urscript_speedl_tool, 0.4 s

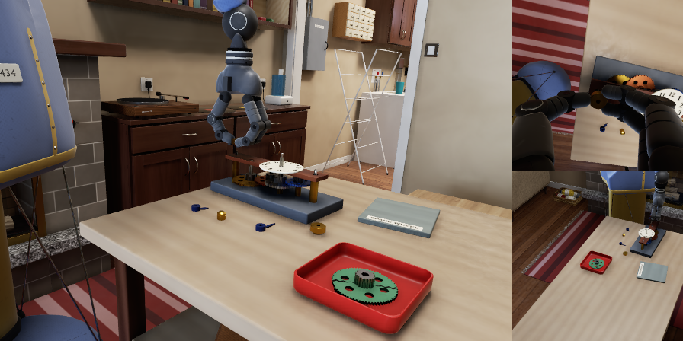R -37 172 880, 0 100 0, 83 0 -55, 15, tips 0 -21 159, 15 15 160, -15 17 160. Camera 278, 1 26 97, 100 -4 0

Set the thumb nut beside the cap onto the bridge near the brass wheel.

speedl(in_tool([0.004, -0.003, 0.016, 0.00, 0.00, 0.00]), a=5)
rq_move(255)
set_thumb([0.000, 0.000, 0.000])
set_index([0.000, 0.000, 0.000])
set_middle([0.000, 0.003, 0.002])
